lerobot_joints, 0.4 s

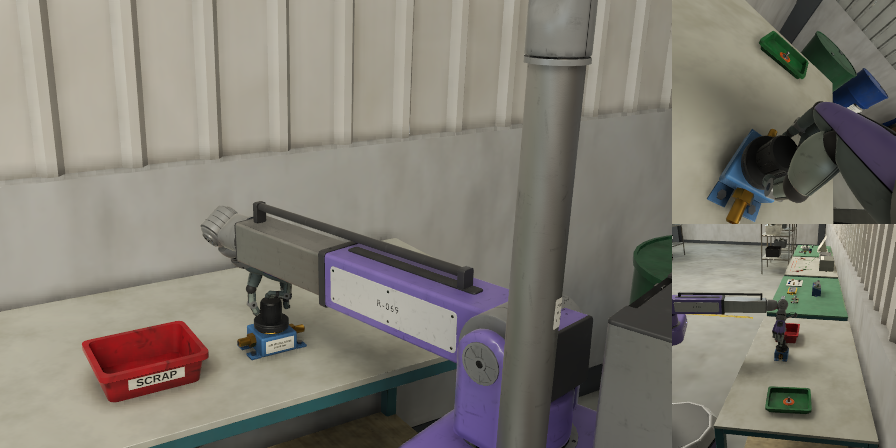R joints 5 89 230 -36 -97 103, 737 -174 96, 1 1 -100, -34 -94 -1, 32, tips 15 13 122, 16 83 123, 6 37 87, -9 31 79, -18 32 71. Torso joints 664. Camera -368 817 759, 65 -70 -31, -73 -68 1
{"j1.pos": 5.4, "j2.pos": 88.7, "j3.pos": 230.0, "j4.pos": -35.5, "j5.pos": -97.0, "j6.pos": 102.6, "grip.pos": 35, "thumb_x.pos": 14.9, "thumb_y.pos": 12.6, "thumb_z.pos": 121.9, "index_x.pos": 15.6, "index_y.pos": 83.1, "index_z.pos": 123.0, "middle_x.pos": 6.3, "middle_y.pos": 36.6, "middle_z.pos": 86.5, "ring_x.pos": -8.7, "ring_y.pos": 31.2, "ring_z.pos": 78.7, "little_x.pos": -17.9, "little_y.pos": 31.9, "little_z.pos": 70.6, "t1.pos": 664.5}

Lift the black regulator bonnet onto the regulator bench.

{"j1.pos": 6.9, "j2.pos": 88.8, "j3.pos": 286.5, "j4.pos": -28.4, "j5.pos": -113.2, "j6.pos": 127.7, "grip.pos": 21, "thumb_x.pos": 15.0, "thumb_y.pos": 22.2, "thumb_z.pos": 121.9, "index_x.pos": 15.2, "index_y.pos": 72.0, "index_z.pos": 123.0, "middle_x.pos": 6.3, "middle_y.pos": 36.7, "middle_z.pos": 86.5, "ring_x.pos": -9.1, "ring_y.pos": 31.3, "ring_z.pos": 77.2, "little_x.pos": -17.7, "little_y.pos": 32.0, "little_z.pos": 70.6, "t1.pos": 664.5}
